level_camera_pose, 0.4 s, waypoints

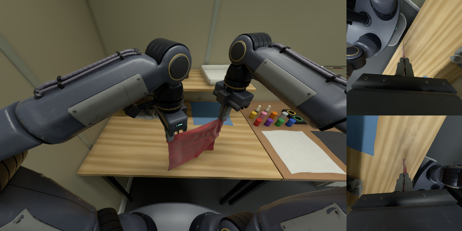R 185 294 319, 0 100 0, 42 0 -91, 2. L -11 293 226, 0 100 0, -43 0 90, 2. Base. Head 0 42. Camera 549, 0 67 74, 100 0 0
R546574330500600500542500409002 L497573306500600500457500590002 B500500500 E500500

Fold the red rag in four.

R545577333500600500542500409005 L495577310500600500457500590004
